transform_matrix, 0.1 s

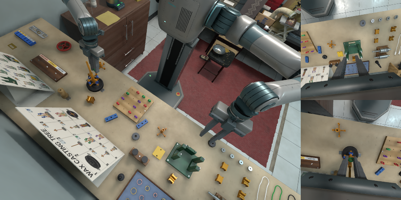R 591 -230 981, 15 3 -99, 0 100 3, 21. L 605 454 1120, 26 0 -96, 0 100 0, 35. Base. Camera 906 287 1696, -44 -18 -88, -58 81 12
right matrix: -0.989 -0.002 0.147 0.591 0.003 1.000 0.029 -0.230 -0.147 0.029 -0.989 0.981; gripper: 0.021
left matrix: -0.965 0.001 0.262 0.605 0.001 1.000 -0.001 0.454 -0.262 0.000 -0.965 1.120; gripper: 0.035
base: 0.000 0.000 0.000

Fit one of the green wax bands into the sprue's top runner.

right matrix: -0.989 -0.002 0.147 0.591 0.002 1.000 0.029 -0.229 -0.147 0.029 -0.989 0.975; gripper: 0.000
left matrix: -0.965 0.001 0.262 0.605 0.001 1.000 -0.001 0.455 -0.262 -0.001 -0.965 1.120
